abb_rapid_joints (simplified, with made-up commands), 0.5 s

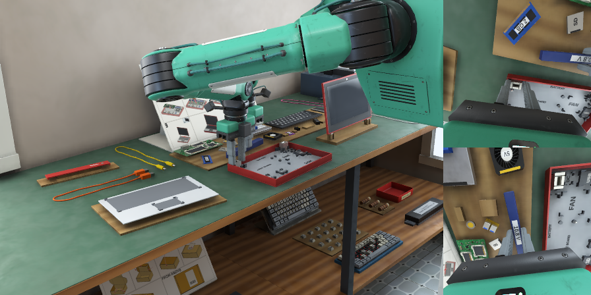R joints 91 2 -122 75 -79 59 152, 604 51 34, 0 0 -100, -99 -13 0, 18. L joints 76 40 -101 107 73 -74 72, 520 167 35, 0 0 -100, 4 -100 0, 29. Torso joints 672. Base. Camera -520 1151 582, 70 -63 -34, -67 -74 -3
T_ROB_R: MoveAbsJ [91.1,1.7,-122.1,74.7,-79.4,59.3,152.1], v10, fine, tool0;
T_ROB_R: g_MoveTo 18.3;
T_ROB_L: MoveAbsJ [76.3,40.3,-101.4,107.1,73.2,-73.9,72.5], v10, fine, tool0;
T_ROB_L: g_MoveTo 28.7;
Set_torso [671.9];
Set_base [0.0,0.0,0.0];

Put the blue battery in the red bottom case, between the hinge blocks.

T_ROB_R: MoveAbsJ [92.1,2.0,-121.6,75.4,-78.9,60.1,152.2], v10, fine, tool0;
T_ROB_R: g_MoveTo 12.3;
T_ROB_L: MoveAbsJ [76.7,40.7,-101.0,107.8,73.7,-74.3,72.4], v10, fine, tool0;
Set_base [-0.2,0.2,0.0];
